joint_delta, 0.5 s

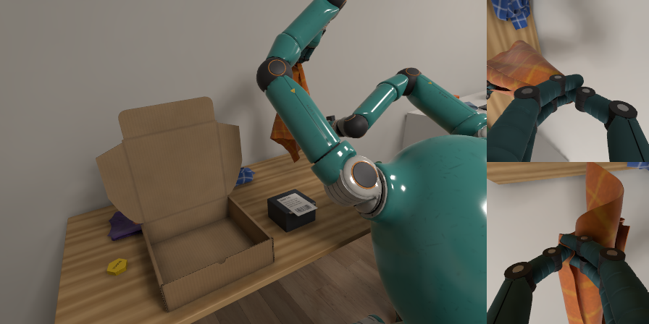R joints 150 32 -89 119 48 -102 26, 514 80 1028, 95 4 -30, -4 100 -1, 0, tips 0 -4 145, 12 0 147, -12 4 147. L joints 169 58 -76 79 -95 108 51, 543 142 1301, 73 13 -67, 68 -6 73, 0, tips 0 4 142, 12 8 141, -12 -1 145. Torso joints 324. Base. Camera -398 628 1362, 89 -25 -39, -30 -95 -9

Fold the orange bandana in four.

R502513501508503510483500t500527482i500478486m500477486 L500504501503500501499500t500482489i500508494m500519489
